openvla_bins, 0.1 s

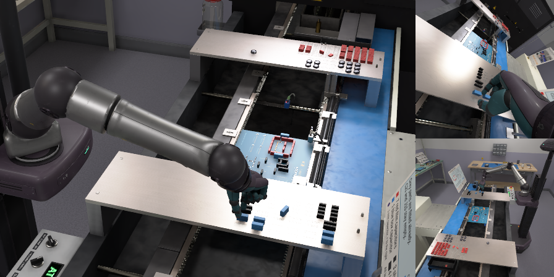R 76 160 1358, 2 83 56, 45 -51 73, 5, tips 15 32 124, 15 61 126, 6 44 75, -10 40 66, -22 39 60. Base. Camera 1196, 1 -82 -57

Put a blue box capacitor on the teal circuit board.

130 126 134 132 126 130 13 128 128 128 128 128 128 128 128 128 128 128 128 128 128 128 128 128 128
